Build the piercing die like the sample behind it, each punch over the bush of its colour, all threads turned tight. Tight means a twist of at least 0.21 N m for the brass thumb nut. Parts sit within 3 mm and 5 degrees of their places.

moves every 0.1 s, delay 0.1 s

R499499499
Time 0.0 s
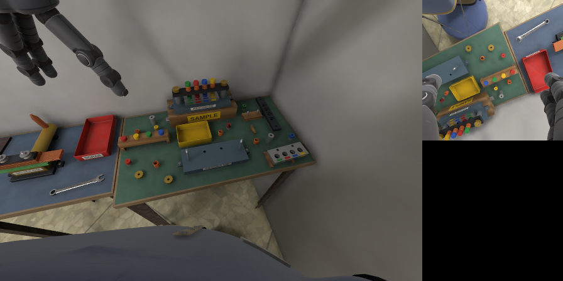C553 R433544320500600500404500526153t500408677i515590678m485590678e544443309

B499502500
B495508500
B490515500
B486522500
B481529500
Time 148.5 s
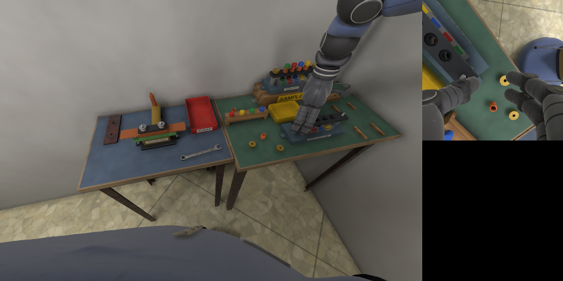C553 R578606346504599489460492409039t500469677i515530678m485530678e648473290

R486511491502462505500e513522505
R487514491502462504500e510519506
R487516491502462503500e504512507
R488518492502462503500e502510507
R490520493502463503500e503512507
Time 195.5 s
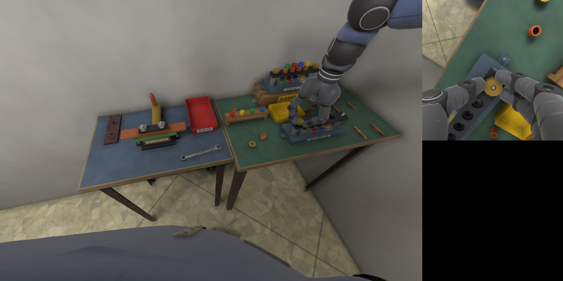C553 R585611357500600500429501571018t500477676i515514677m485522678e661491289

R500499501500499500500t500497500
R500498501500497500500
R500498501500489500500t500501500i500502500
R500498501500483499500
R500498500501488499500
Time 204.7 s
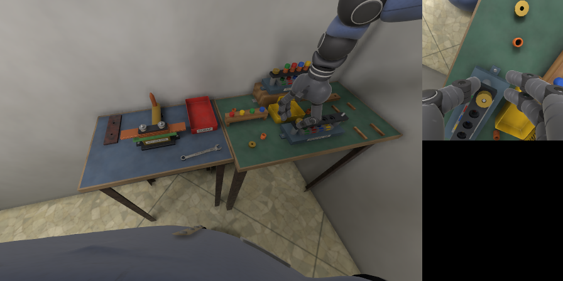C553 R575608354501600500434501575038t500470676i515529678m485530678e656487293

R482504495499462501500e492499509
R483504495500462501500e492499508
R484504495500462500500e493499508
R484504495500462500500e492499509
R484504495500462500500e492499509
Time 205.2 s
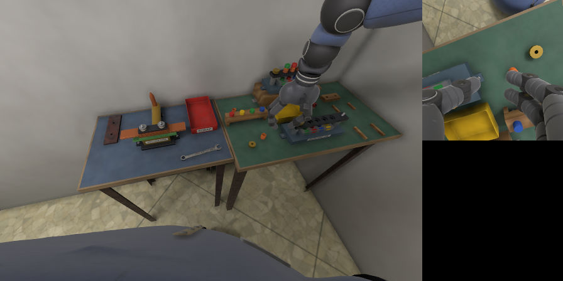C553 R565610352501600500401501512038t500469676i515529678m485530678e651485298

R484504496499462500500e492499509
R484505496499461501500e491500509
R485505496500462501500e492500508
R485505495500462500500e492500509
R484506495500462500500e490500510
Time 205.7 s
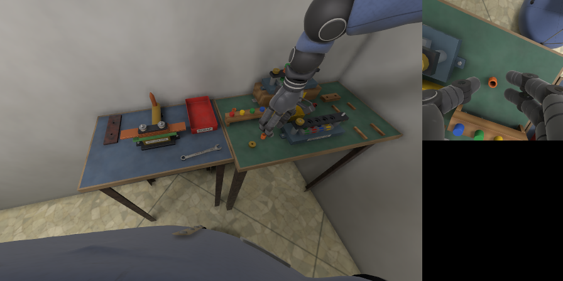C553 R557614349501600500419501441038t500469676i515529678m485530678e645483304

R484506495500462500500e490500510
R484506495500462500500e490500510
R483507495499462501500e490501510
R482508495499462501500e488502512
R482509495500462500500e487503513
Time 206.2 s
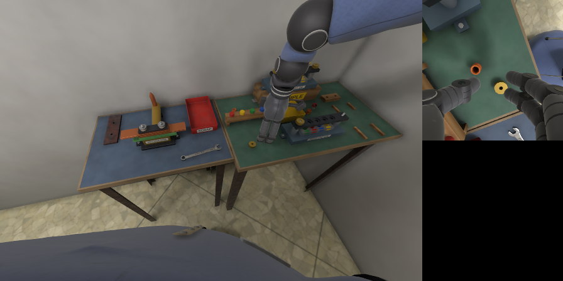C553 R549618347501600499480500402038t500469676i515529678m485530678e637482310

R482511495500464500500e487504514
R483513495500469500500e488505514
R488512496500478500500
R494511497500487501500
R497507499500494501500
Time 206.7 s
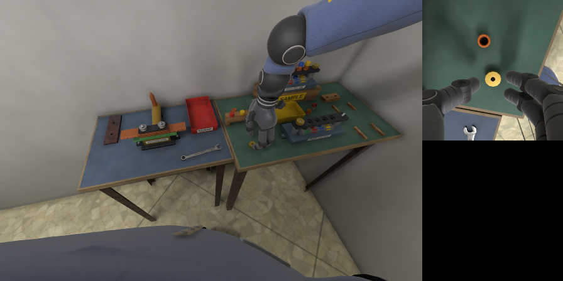C553 R541625345502600500540499408038t500469676i515529678m485530678e629483318

R499502499500498500500
hold
hold
R499504500t500502500i500498500m500497499
R500510501t500505500i500496500m500494499
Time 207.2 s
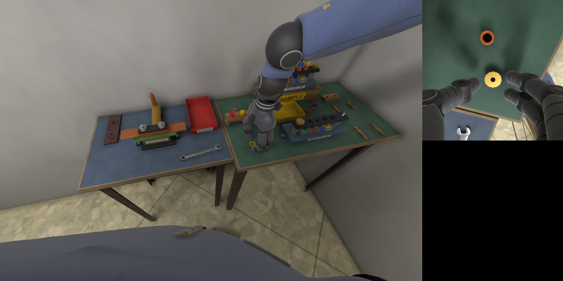C553 R540627344501600500546499411038t500469676i515529678m485530678e629485319

R500510501m500495500
R499506500501500500500t500505500i500496500m500496500
R499502499t500504500i500496500m500496500
R499500499t500504500i500496500m500495500
Rt500504500i500496500
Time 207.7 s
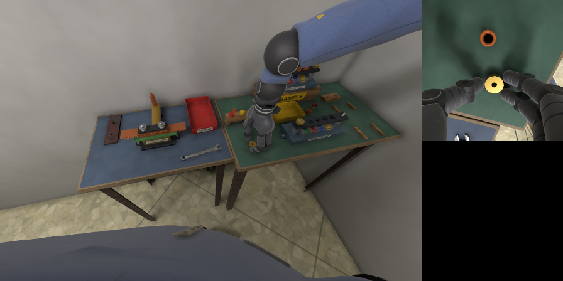C553 R540631345501600500546500411026t500476676i515524678m485523678e629488321

Rt500499500i500496500m500501500
Rt500501500i500501500m500499500
Rt500504499i500499499m500497499
Rt500507498i500497499m500495499
Rt500505498i500497499m500496499
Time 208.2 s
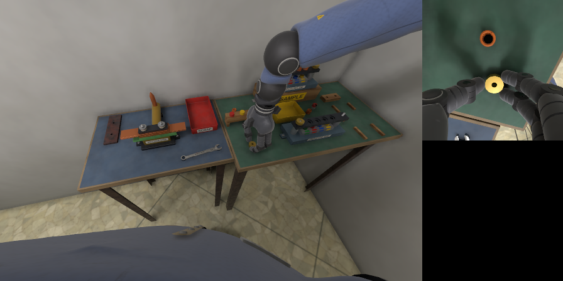C553 R540631345501600500546500411022t500477677i515522678m485522678e629488321

Ri500496499
R499498499m500495499
R499492499t500505499
R500484500500498500500e504489491
R506473501500495500500t500506498i500496499e509482482
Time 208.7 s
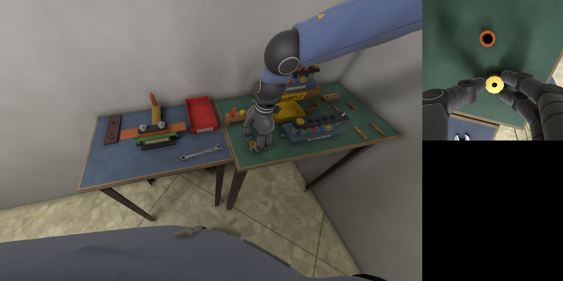C553 R540630345501600500546500411021t500478676i515522678m485521678e629488320

R514465503500492500500m500495498e516480474
R525464506500489500500t500507498i500495499m500494498e523482467
R534467509499487500500t500507498e527485464
R540472510499485500500e528490464
R543476511500483500500e527493465
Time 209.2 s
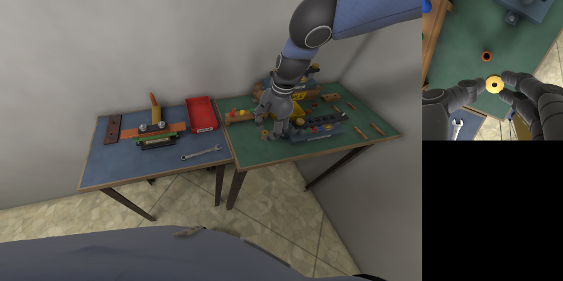C553 R551614348500600500560500420020t500478677i515521678m485521678e638477305

R542480511500482499500e524495469
R542483511500482499500e521497472
R542486510500482499500e520499474
R542488510500482499500e524510477
R541490510500482499500e526519481
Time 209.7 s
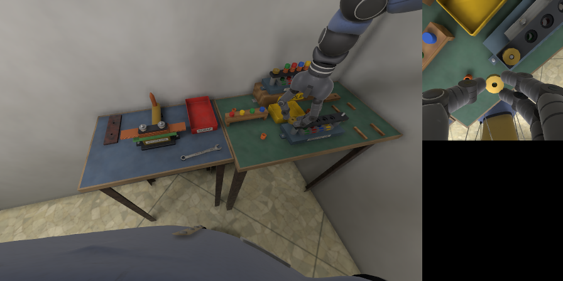C553 R576604354500600500583500445020t500479677i515521678m485521678e651474287

R542491511500482499500e521514482
R542491511500482499500e515505482
R543492511500482499500e512503483
R545494511500482499500e511504484
R547496511500482499500e510504486
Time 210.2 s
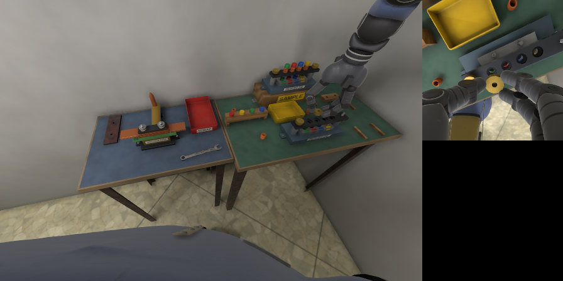C553 R600599360500600500597500477020t500479677i515521678m485521678e661479276

R548499512501484499500e510505488
R548501512501485499500e508506491
R543505511500488499500e507507495
R536509509500491499500
R522511505501494499500
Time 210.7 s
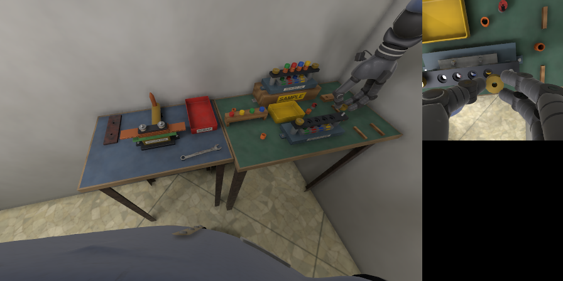C553 R626600367499600500600501506020t500479677i515521678m485521678e666482270

R509511502501496499500e507515503
R502506500e505512503
R499501499500500499500e502506502
hold
hold
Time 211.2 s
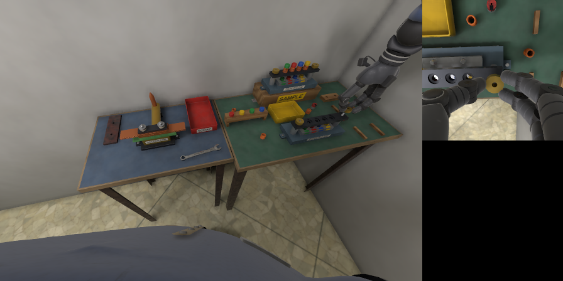C553 R633605369500600500599500513020t500479677i515521678m485521678e668486270

hold
hold
R499498500
R498498501
hold
hold
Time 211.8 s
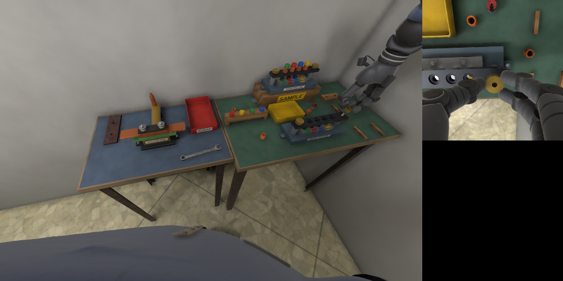C553 R633605369500600500599500513020t500479677i515521678m485521678e668486270

hold
R499500498
R499502497501500500500
R499503498
R499503499
R498503499
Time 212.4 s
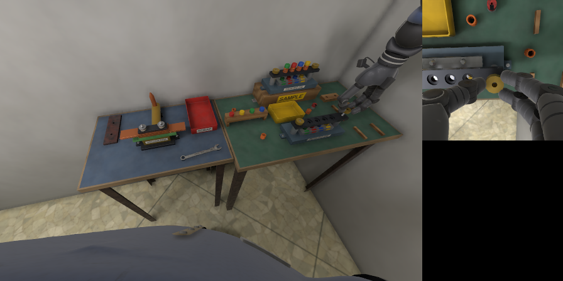C553 R633606369500600501599500513020t500479677i515521678m485521678e669487270

R498503499
R499504499
R499504499
R499502499
hold
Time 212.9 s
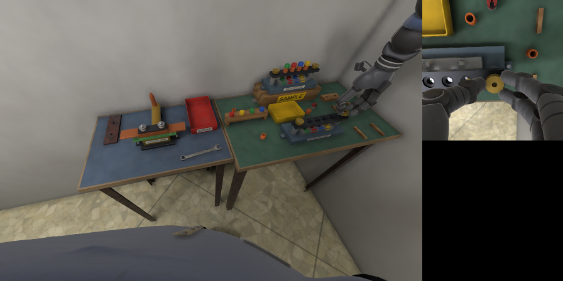C553 R633609368500600501599500513020t500479677i515522678m485521678e670489271

hold
R499499499500506500500t500511496i500491497m500491497
R499499500500513500500t500512495i500490496m500489496
R499499500500522500500t500513495i500489496m500488496
R499499500500531500500e502506502
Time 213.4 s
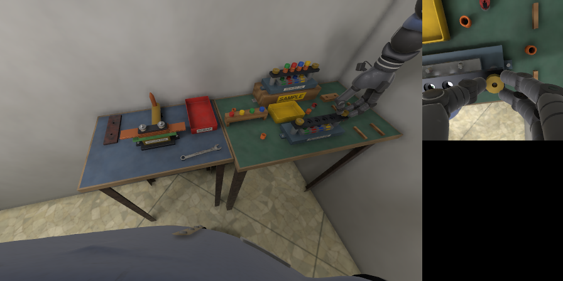C553 R633609369500600500600500499019t500479676i515521677m485520678e670490271

R499499500500540500500i500490497
R499499500500546500500
R500499499500547500500e505510501
R500499499500547500500
R499499499500547499500
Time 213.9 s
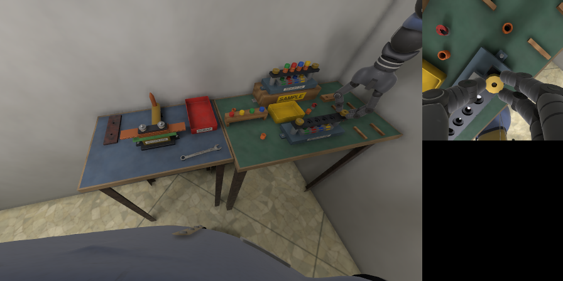C553 R633610369500600500568500426019t500479676i515520677m485520678e672494271

R499499499500546499500e504510501
R499499499500546500500
R499499498500546500500e503509501
R499499498500546500500
R499499498500546500500e503509501
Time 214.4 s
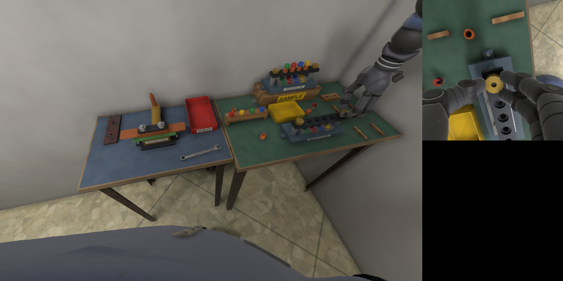C553 R634609369501600501485501401019t500478676i515520677m485519678e674498271

R499499498500547500500
R498499498500547500500e503508501
R498499498500546500500
R498499498500546500500
R498499498500546500500e503508501
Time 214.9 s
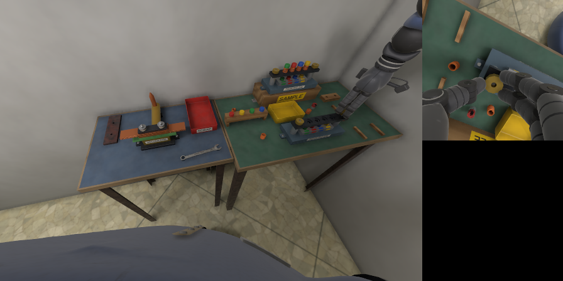C553 R634609369501600501413501450019t500478676i515520677m485519678e676502270

R498500498500546500500
R497499498500546500500e502507501
R497499498500546500500
R497500498500546500500e503508500
R497499498500547501500
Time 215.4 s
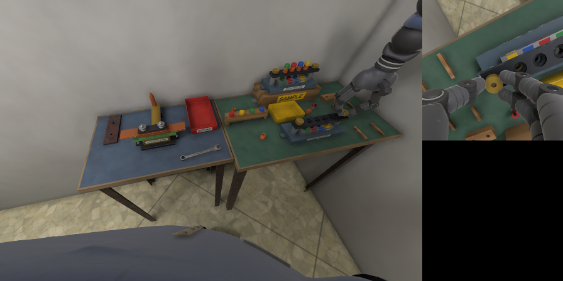C553 R634609369501600500407501536019t500478676i515519677m485519678e677505271

R497499498500546501500e503508500
R497500498500545500500
R496499499500544500500e501503500
R497499499501543500500e497493500
R497499499501544500500e498495500
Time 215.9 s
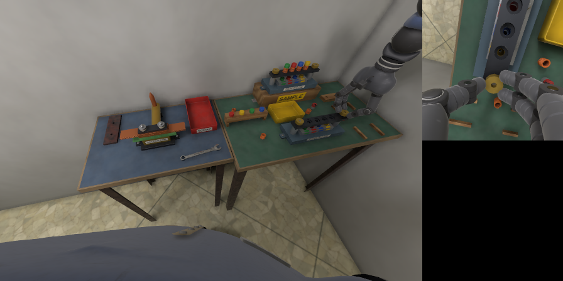C553 R634610368501600500468500595019t500478676i515520677m485519678e677507271

R497499499500545500500
R497500499500546500500e502507501
R497500500501546500500
R497499500501542500500e502507501
R497499500500525500500
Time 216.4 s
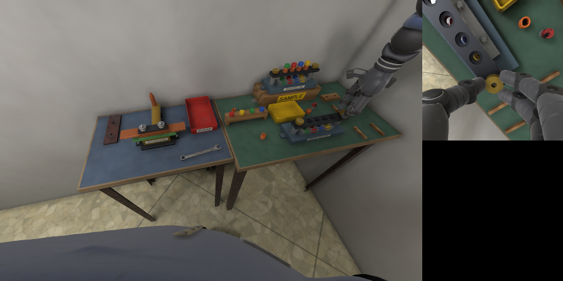C553 R633610368501600500551499586019t500478676i515520677m485520678e677507271

hold
R498499499
hold
Rt500510497i500494498m500493498
Rt500503499i500498499m500498499e500498499
Rt500499500i500501500m500501500e498493499
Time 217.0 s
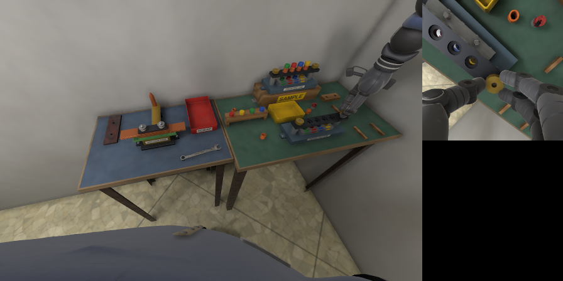C553 R633610368501600500563499578019t500478676i515520677m485520678e677508271

R498499500500497500500t500497500i500502500m500502500e498493499
R498500500500492500500t500496500i500503500m500503500e498493499
R499499499500476500500
R499498499500461500500i500501500e499496499
R500498499500455500500i500501500m500501500
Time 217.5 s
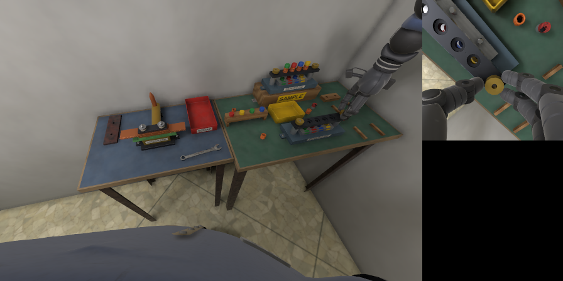C553 R633610368501600500548500588027t500474677i515523678m485523678e676503271

R500498499500453500500m500501500e499496499
R500498500500454500500
R499498500500454500500e497494501
R499499500500454500500
R499498500500454500500i500501500e498495500
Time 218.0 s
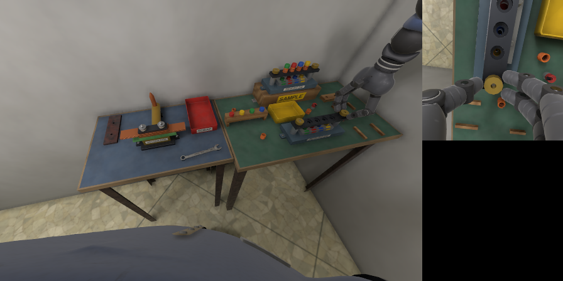C553 R634610368500600500462500593028t500474677i515524678m485525678e675500270

R500498499500453500500
R500498500500454500500e497494501
R499499500500456499500
R498498500500457499500
R499498500500456500500
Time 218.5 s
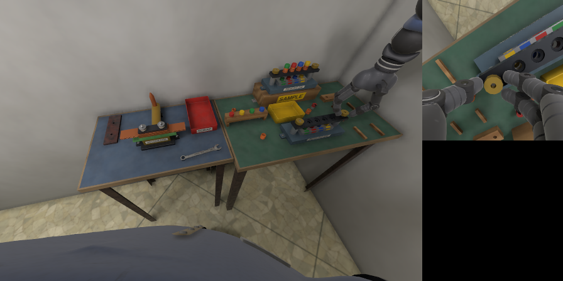C553 R634610369500600501404500529029t500474677i515525678m485525678e673496270

R499499500500455500500
R499499500500455500500
R498498500500454500500
R498498500500454500500e496494502
R498498500500454499500
